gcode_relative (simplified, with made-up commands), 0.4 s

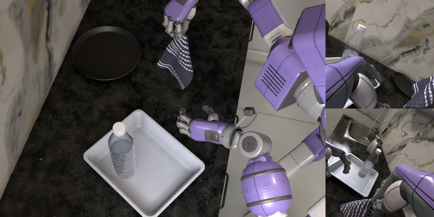R 294 -450 311, 3 1 -100, 96 27 3, 0, tips 16 38 125, 22 53 126, 4 51 125, -12 47 122. L 346 -279 177, -27 -84 -47, -95 31 -1, 50, tips 15 -15 125, 21 -79 126, 4 -79 125, -12 -80 122. Camera 793 238 1259, -29 -45 -85, -85 52 2

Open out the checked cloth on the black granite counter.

T1 G91 G1 X0.2 Y0.3 Z0.1
T2 G91 G1 X-24.2 Y-53.8 Z-34.3 A-15.0 B5.0 C8.7 S35.9
T2 M100 (thumb) 0.0 -4.3 -0.6
T2 M100 (index) 0.0 3.9 -0.5
T2 M100 (middle) 0.0 2.8 -0.5
T2 M100 (ring) 0.0 1.4 0.0
